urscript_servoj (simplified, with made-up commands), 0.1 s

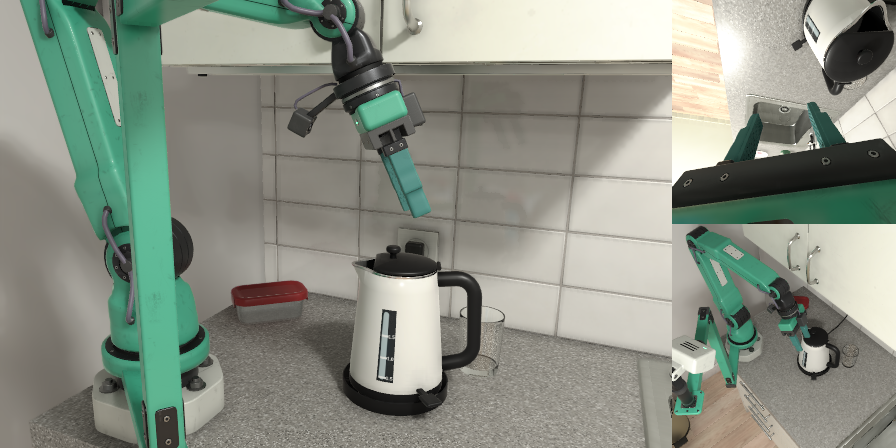R joints 38 -21 123 54 -15, 261 -207 303, 32 -25 -91, 42 90 -10, 59. Camera -100 -727 430, 44 87 -24, 89 -45 1
servoj([0.6693, -0.3685, 2.1523, 0.9354, -0.2572])
rq_move(118)

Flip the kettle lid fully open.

servoj([0.5209, -0.5046, 2.3665, 0.7427, -0.1101])
rq_move(141)
